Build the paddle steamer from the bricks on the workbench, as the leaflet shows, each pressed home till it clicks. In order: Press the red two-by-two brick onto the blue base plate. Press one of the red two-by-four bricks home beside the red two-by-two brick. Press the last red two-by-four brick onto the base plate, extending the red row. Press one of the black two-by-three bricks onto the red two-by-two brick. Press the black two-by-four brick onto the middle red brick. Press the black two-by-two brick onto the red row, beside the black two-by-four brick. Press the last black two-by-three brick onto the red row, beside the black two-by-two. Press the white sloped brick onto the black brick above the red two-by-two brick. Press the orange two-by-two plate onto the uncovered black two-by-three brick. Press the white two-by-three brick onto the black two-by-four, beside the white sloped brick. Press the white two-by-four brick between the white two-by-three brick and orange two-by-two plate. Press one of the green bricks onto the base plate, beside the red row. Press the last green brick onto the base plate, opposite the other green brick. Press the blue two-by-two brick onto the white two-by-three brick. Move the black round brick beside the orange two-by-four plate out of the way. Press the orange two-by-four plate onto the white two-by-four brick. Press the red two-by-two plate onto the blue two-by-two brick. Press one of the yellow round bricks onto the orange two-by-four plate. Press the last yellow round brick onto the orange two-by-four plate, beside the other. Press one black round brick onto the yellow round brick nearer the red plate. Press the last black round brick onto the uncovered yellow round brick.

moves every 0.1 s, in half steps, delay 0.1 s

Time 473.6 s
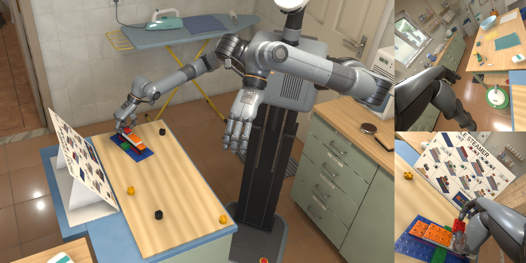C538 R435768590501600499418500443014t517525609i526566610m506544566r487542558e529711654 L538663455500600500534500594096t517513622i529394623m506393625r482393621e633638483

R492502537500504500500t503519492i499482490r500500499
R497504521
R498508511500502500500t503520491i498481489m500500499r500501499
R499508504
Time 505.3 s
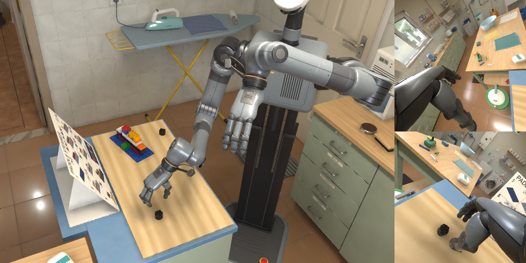C538 R477776493500600500414500449053t517512623i527581625m506581624r487540567e525740592 L538663455500600500534500594096t517513622i529394623m506393625r482393621e633638483

R507530484e489498494
R499518496
R500510502
hold
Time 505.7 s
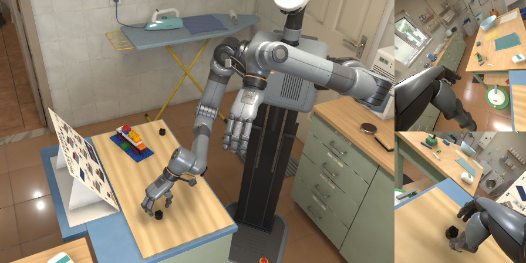C538 R478782490499600500413499450053t517512623i527581625m506581624r487540567e524740589 L538663455500600500534500594096t517513622i529394623m506393625r482393621e633638483

hold
hold
hold
R500510500t500506500i500495500m500496500
R500520502500498500500
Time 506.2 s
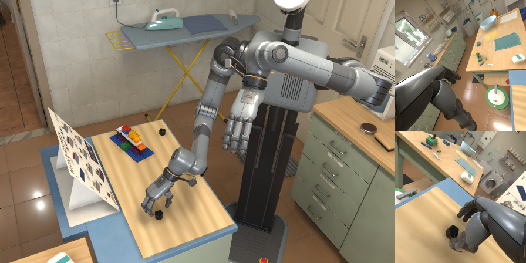C538 R478782490499600499413499450053t517512623i527581625m506581624r487540567e524740590 L538663455500600500534500594096t517513622i529394623m506393625r482393621e633638483

R500530502500496500500i500495500m500496500
R500534502t500504500i500495500m500496500
R500530502i500495500m500496500
R500518500t500503500i500495500m500496500
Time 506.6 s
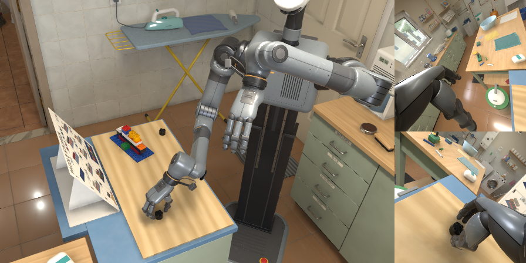C538 R479789491500600500414499448040t517518623i526574625m506576624r487540567e525740590 L538663455500600500534500594096t517513622i529394623m506393625r482393621e633638483

R500508500t500503500i500495500m500496500
Rt500503500i500495500m500496500
Rt500503500i500495500m500496500
Rt500503500i500495500m500496500
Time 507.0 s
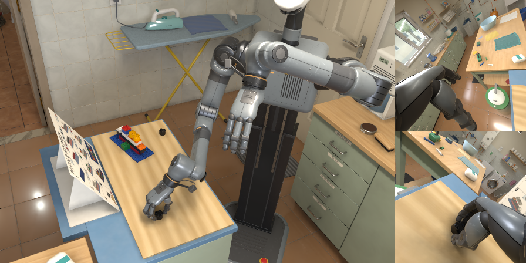C538 R478791491500600500414499448032t517522623i525568625m506571624r487540567e525740590 L538663455500600500534500594096t517513622i529394623m506393625r482393621e633638483

Rt500503500i500495500m500496500
Rt500499500i500501500m500496500
Rm500496500
Rm500496500
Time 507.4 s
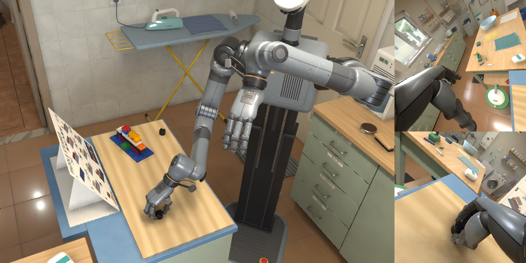C538 R478791491500600499414499448028t517522623i525566625m506566624r487540567e525740590 L538663455500600500534500594096t517513622i529394623m506393625r482393621e633638483

Rt501508499i500495499m500499499r500500499
Rt501518497i499490498m500495498r500500497
Rm500496498
Rt501517496i499491498m500493498r500500497
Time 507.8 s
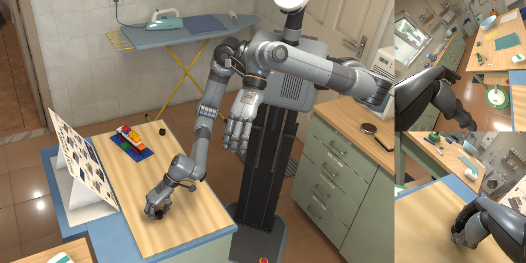C538 R479791491500600500414499448025t517524623i525565625m506565624r487540566e525740590 L538663455500600500534500594096t517513622i529394623m506393625r482393621e633638483

Rt502520495i499489497m500491497r500500497
Rt502521494i499488496m500490496r500500497
Rt503523494i499486496m500488496r500500497
R500494500t503523493r500500497
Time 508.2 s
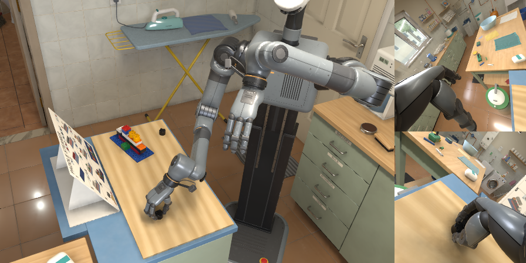C538 R479791491500600499414499448024t516525623i525565625m506565624r487540562e525740590 L538663455500600500534500594096t517513622i529394623m506393625r482393621e633638483

R500486502m500489496
R497472507i499487496r500501497
R495460515500498500500
R488446531
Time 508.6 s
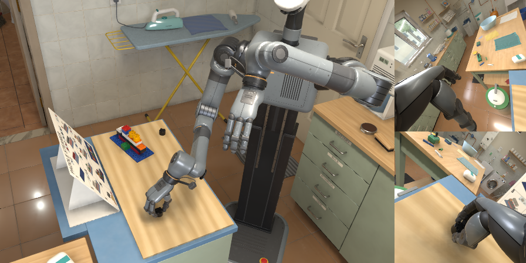C538 R478786492499600499414499448024t516525623i525564625m506565624r487541558e525740591 L538663455500600500534500594096t517513622i529394623m506393625r482393621e633638483

R482438549502498500500r500501499
R476432567502496500500t503525492m500489495
R470432578500496500500t503528491i499485495m500487494r500501499e486490565
R468440585500496498500t504531489i499483494m500486493
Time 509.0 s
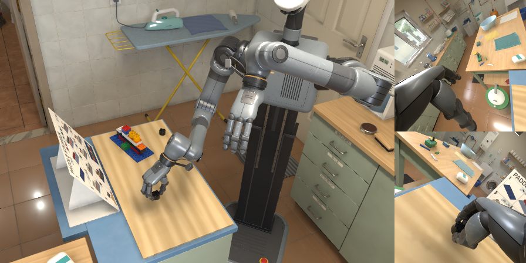C538 R474773503499600500416499446023t516525623i525564625m506565624r487542557e524740599 L538663455500600500534500594096t517513622i529394623m506393625r482393621e633638483

R468450587500496498500t504532488m500485493
R468464585502496500500i499482494
R468478585502496500500
R468490585500494500500
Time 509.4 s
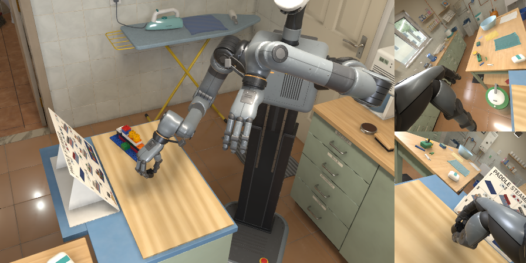C538 R467763521500600499417499444023t516525623i525564625m506564624r486543556e522737614 L538663455500600500534500594096t517513622i529394623m506393625r482393621e633638483

R468498585500494500500
R466500587
R468500587502496500500
R468500585
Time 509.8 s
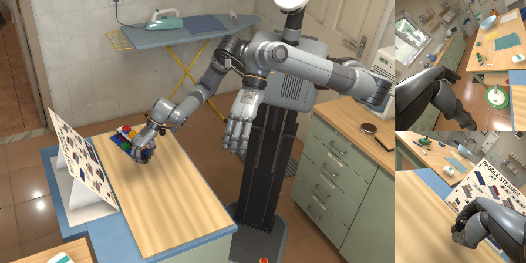C538 R460762540500600499419500441023t516525623i525564625m506564624r486543556e525731629 L538663455500600500534500594096t517513622i529394623m506393625r482393621e633638483

R468500585500496500500
R468502585500496500500
R468500585500496500500
R468500585500496500500
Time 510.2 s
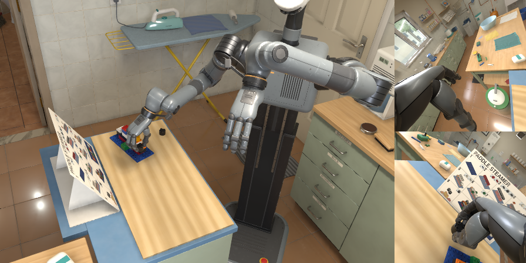C538 R453762558500600500422500438023t516525623i525564625m506564624r486543556e529724641 L538663455500600500534500594096t517513622i529394623m506393625r482393621e633638483

R470500585500496500500
R470502585500496500500
R471502582500496500500
R473500572500496500500
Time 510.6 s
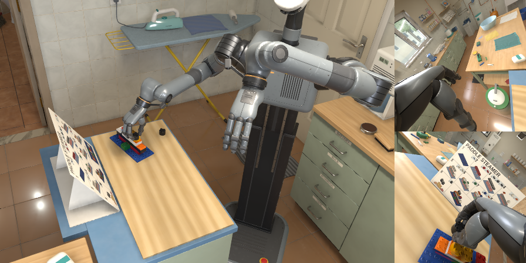C538 R446762577500600500424500435023t516525623i525564625m506564624r486543556e532716651 L538663455500600500534500594096t517513622i529394623m506393625r482393621e633638483

R479500560
R484500547500498500500
R487500536t504529490i499483494m500486494
R492504520t503522494i499487496m500489496
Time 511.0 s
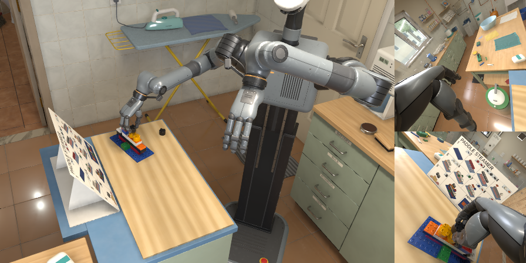C538 R442762589500600499425500434023t516525623i525564625m506564624r486543556e533709656 L538663455500600500534500594096t517513622i529394623m506393625r482393621e633638483

R496508509
R499510504
R500508500t503523493
R500506500500498500500
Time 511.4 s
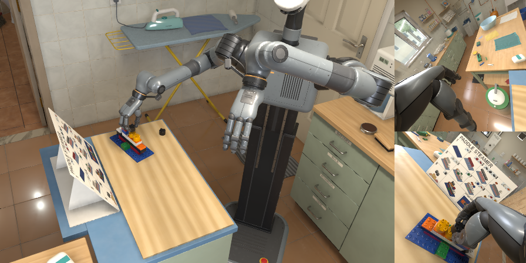C538 R441764591500600499425500434024t517524624i525564625m506564624r486543556e533708657 L538663455500600500534500594096t517513622i529394623m506393625r482393621e633638483

hold
hold
hold
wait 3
R502502500498500498500
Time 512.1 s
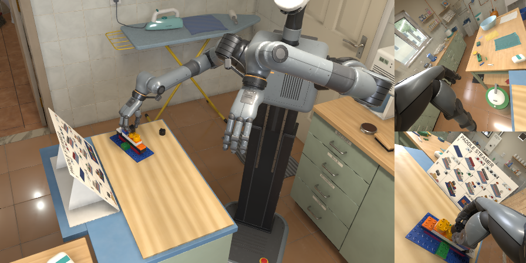C538 R441764591500600499426500433023t517525623i525564625m506564624r486543556e533708657 L538663455500600500534500594096t517513622i529394623m506393625r482393621e633638483

R502504500495502497500
R502506500
R502504500498500498500
R502504500498500498500
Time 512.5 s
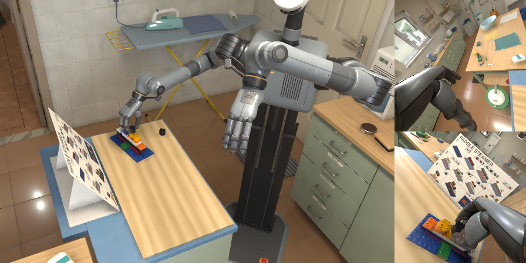C538 R441765591501600497425499434023t517525623i525564625m506564624r486543556e533709656 L538663455500600500534500594096t517513622i529394623m506393625r482393621e633638483

R500504500
R500506500
R500506500
R500506500
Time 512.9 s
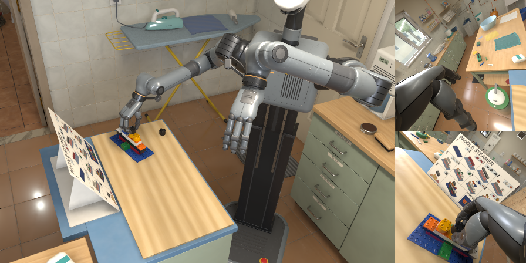C538 R441766591502600496425499434023t517525623i525564625m506564624r486543556e533709656 L538663455500600500534500594096t517513622i529394623m506393625r482393621e633638483

R500508500t503525492i499486495
R500512500t503528491i499484495m500488495
R500518500t504531489i499483494m500486494
R500524500t504532489i499482494
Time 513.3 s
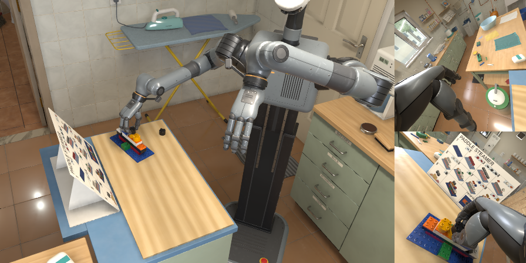C538 R441767591502600496425499434023t517525623i525564625m506564624r486543556e533709656 L538662455500600500534500594096t517513622i529394623m506393625r482393621e633638483

R500526500
Rt504532488i499483494m500486494
hold
hold
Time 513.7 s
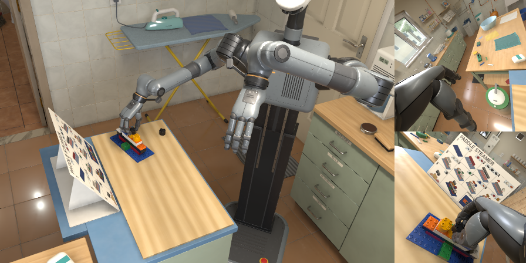C538 R441768590501600496425498434023t516525623i525563625m506564624r486543556e533710656 L539662456500600500534500594096t517513622i529394623m506393625r482393621e633638483

R500518502t503525493i499487496m500489496
R500512502t501509499i500496499m500496499
R500508502t500499500i500501500m500501500
R500502502t500499500i500502500
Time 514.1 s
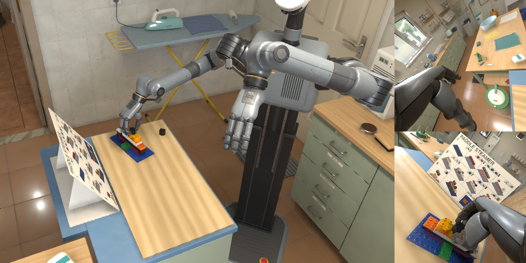C538 R441768590501600496425498434024t516523623i525564625m506564624r486543556e533710656 L538663455500600500534500594096t517513622i529394623m506393625r482393621e633638483

R500500502t500499500i500502500m500502500
R500496500t500498500i500502500m500502500
R500490500t500495500i501507500m500506500r500499502
R500482500t500490500i501514500m500513501r500499505
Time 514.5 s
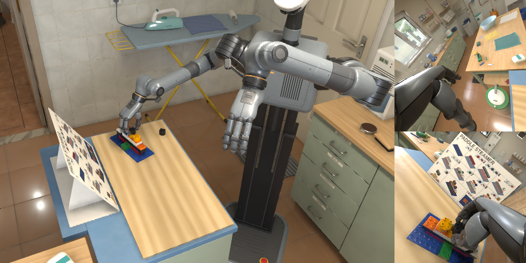C538 R441767591502600496425499434030t516521623i525567625m506567624r486543556e533709656 L538663455500600500534500594096t517513622i529394623m506393625r482393621e633638483

R502472500i501514500m500513501r500497506
R502462502500498500500t500495500i501509500r500498506e503494505
R510462508500494500500i500503500r500499505e515502501
R520468518500490500500r500500504e528508498
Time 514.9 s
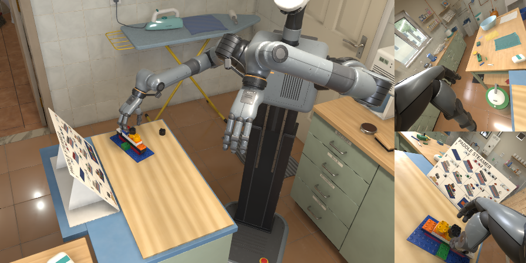C538 R442761591502600496426499433052t516512624i527581625m506580625r487540563e534708657 L538663455500600500534500594096t517513622i529394623m506393625r482393621e633638483

R534480531500482502500e542510497
R546492543502474502500e554512494
R556506551502470500500e561514490
R559516554500468500500e562516484
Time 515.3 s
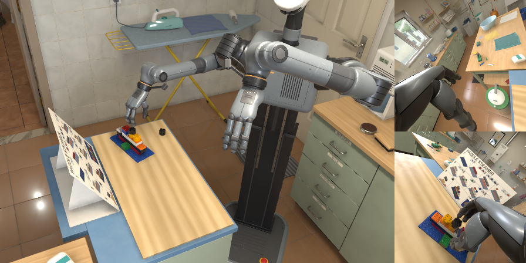C538 R450757598501600498437499423052t516512623i527581625m506581625r487540566e543710656 L538662455500600500534500594096t517513622i529394623m506393625r482393621e633638483

R562534556500466502500e558510485
R561548554502466502500e550496495
R559560553502468500500e537488502
R554566549500470500500
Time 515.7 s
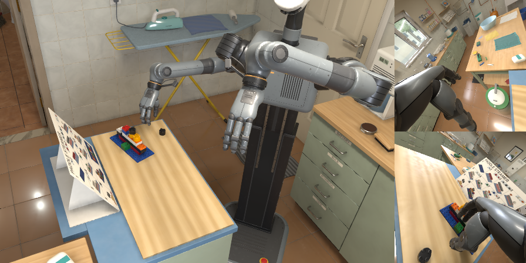C538 R463765610500600499458499409052t516512623i527581625m506581625r487540566e556712654 L538663455500600500534500594096t517513622i529394623m506393625r482393621e633638483

R544562541500476500500
R536554533500482500500
R526542523502486500500
R516532515502492500500
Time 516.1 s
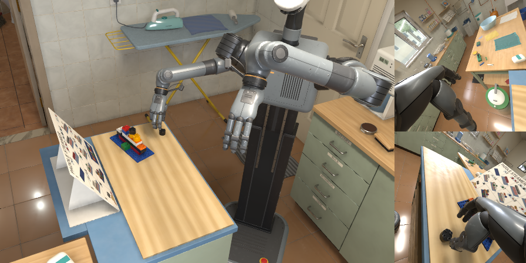C538 R472778619500600499473499404052t516512623i527581625m506581625r487540566e561710654 L538663456500600500534500594096t517513622i529394623m506393625r482393621e633638483

R507522505500496500500
R502514500
R500506500
hold
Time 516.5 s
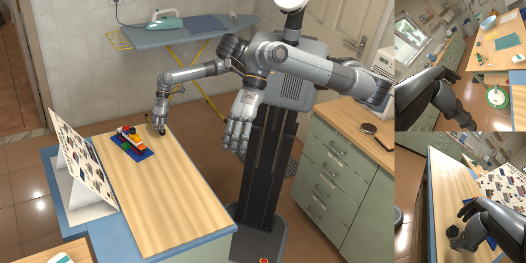C538 R473782620500600499476499403052t516512623i527581625m506581625r487540566e561710653 L538663455500600500534500594096t517513622i529394623m506393625r482393621e633638483

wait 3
R500508500t500505500i500495500m500495500
R500520500
R500528498t500505500i500495500m500495500
R500532498t500504500i499494500m500495500
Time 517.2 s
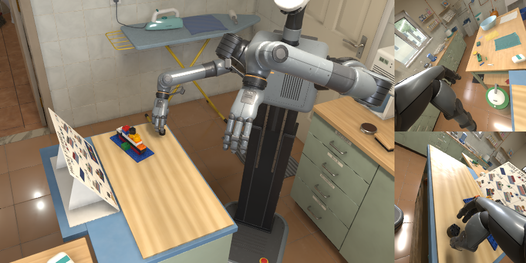C538 R473784620500600499476499403046t516515624i526578625m506577625r487540566e560711653 L538663455500600500534500594096t517513622i529394623m506393625r482393621e633638483

R500526500t500504500i499494500m500495500
R500516500t500504500i499494500m500495500
R500508500t500504500i499494500m500495500
Rt500504500i499494500m500495500
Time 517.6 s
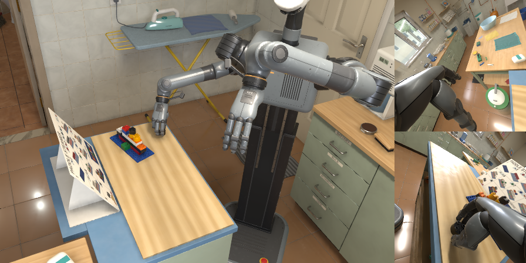C538 R473790620500600499476499403035t516520624i526571625m506571625r487540566e559713652 L538663455500600500534500594096t517513622i529394623m506393625r482393621e633638483

Rt500504500i499493500m500495500
Rt500504500i499493500m500495500
Rt501500500i500499499m500495500
Rt501506499i500494498m500497499
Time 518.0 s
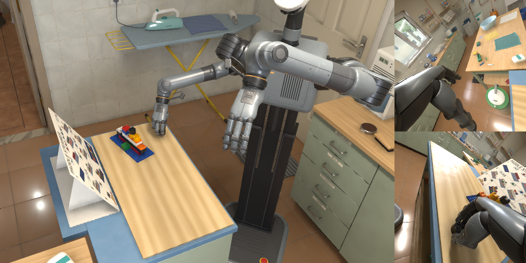C538 R473790620500600499476499403027t516522624i525565626m506566625r487540566e559713652 L538663455500600500534500594096t517513622i529394623m506393625r482393621e633638483

R500500502t502519495i499489496m500493496r500501498
Rt503531490i499484495m500489494r500500497
Rt502525493i499487496m500491496
Rr500500497
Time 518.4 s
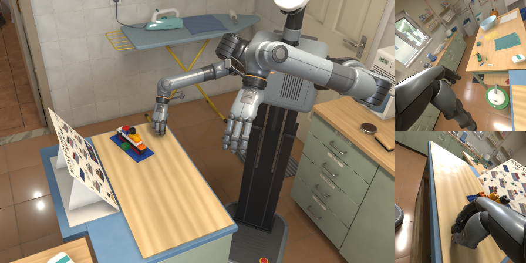C538 R473790620500600500476499403024t516524623i525564625m506564624r487540564e559713652 L538663455500600500534500594096t517513622i529394623m506393625r482393621e633638483

Rr500500497
hold
Rr500500497
hold
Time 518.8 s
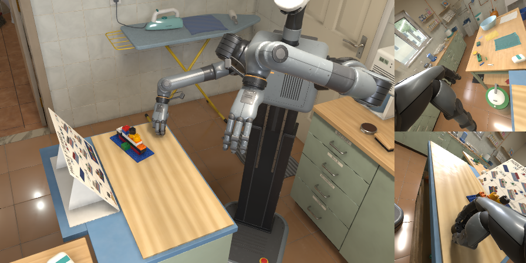C538 R473790620500600500476499403024t516524623i525564625m506564624r487540561e559713652 L538663455500600500534500594096t517513622i529394623m506393625r482393621e633638483

hold
R500494500r500501498
R500486498
R497472495500504500500
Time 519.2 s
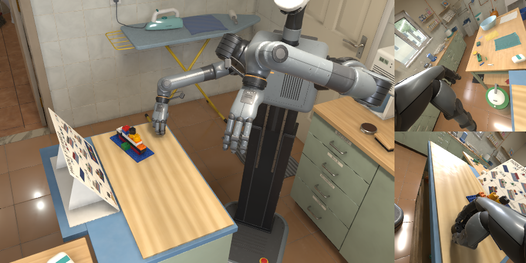C538 R473789620500600500476500403024t516524623i525564625m506564624r487541558e559713652 L538663455500600500534500594096t517513622i529394623m506393625r482393621e633638483

R491460488500508500500r500501499
R480446474500514500500
R471438459500520498500
R462432449500526498500
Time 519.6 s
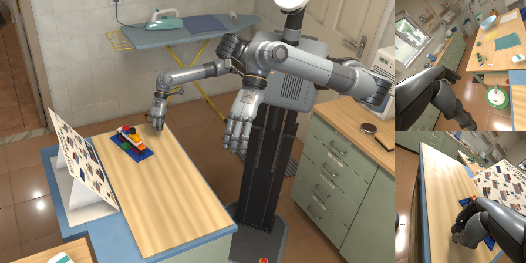C538 R470780616500600500468500405024t516524623i525564625m506564624r487542557e560712653 L538663456500600500534500594096t517513622i529394623m506393625r482393621e633638483

R456432440500530500500
R453432435500532500500e477524487
R453434435500532500500t504525492i499486495m500490496r500501499e469530482
R455444434498532500500t504528491i499484495m500489495
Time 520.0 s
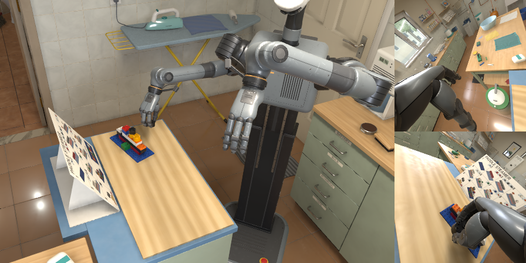C538 R461765603501600499448500414024t516524623i525564625m506564624r487542557e556714652 L538663455500600500534500594096t517513622i529394623m506393625r482393621e633638483

R455458436498532500500t505531489i499483494m500487494
R458476442500530498500t505532488i499482494
R464490449500526500500t504529490i499483494m500488495e461522480
R473508461498520500500t504528491i499484495e470508492
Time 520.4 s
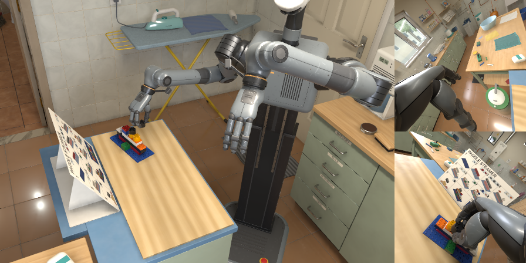C538 R451757589501600498430500428023t516525623i525564625m506564624r486543556e547721646 L538663455500600500534500594096t517513622i529394623m506393625r482393621e633638483

R479522472498514500500t504529490i499483494e481508490
R488528482500508500500t504532488i498482493m500486494e493512485
R496526491500504502500t503525492i499485495m500489496
R499520496t503523494i499486496m500491497
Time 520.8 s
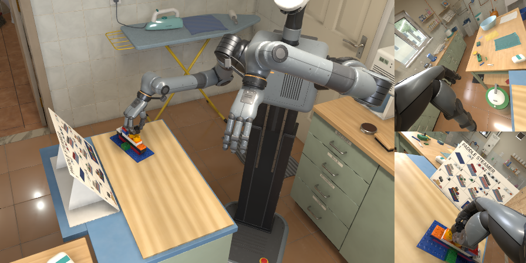C538 R447762584501600497424499435023t516525623i525564625m506564624r486543556e543724644 L538663455500600500534500594096t517513622i529394623m506393625r482393621e633638483

R500514500
Rm500490496
hold
hold
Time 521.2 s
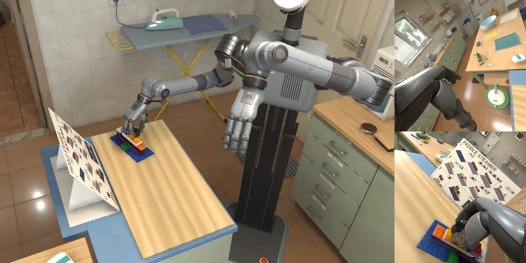C538 R447764584500600497424499435024t516524624i525564625m506564624r486543556e543724643 L538663455500600500534500594096t517513622i529394623m506393625r482393621e633638483

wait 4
R501504504500500498500
R499506506498498498500
R499506506498498498500
R499506506498498498500
